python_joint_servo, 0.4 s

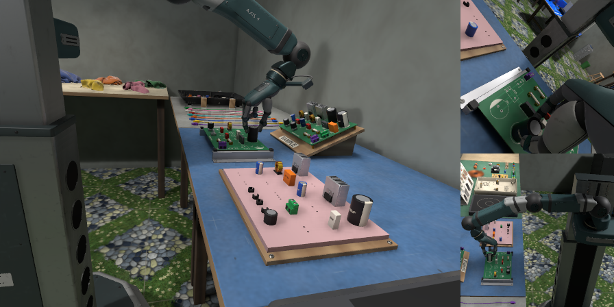R joints 87 83 36 97 170, 79 -564 866, 10 -1 -99, -19 98 -3, 14, tips 14 27 124, 15 66 125, 6 45 63. Torso joints 725. Base. Camera -645 -337 1044, 92 -21 -33, -19 -98 8
arm.servo_j([1.520, 1.444, 0.624, 1.696, 2.969])
arm.gripper.move(0.014)
arm.move_thumb(0.014, 0.027, 0.124)
arm.move_index(0.015, 0.066, 0.125)
arm.move_middle(0.006, 0.045, 0.063)
torso.move(0.725)
base.move(0.000, 0.000, 0.000)

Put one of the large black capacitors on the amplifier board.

arm.servo_j([1.520, 1.445, 0.624, 1.695, 2.970])
arm.gripper.move(0.020)
arm.move_thumb(0.014, 0.023, 0.124)
arm.move_index(0.015, 0.071, 0.125)
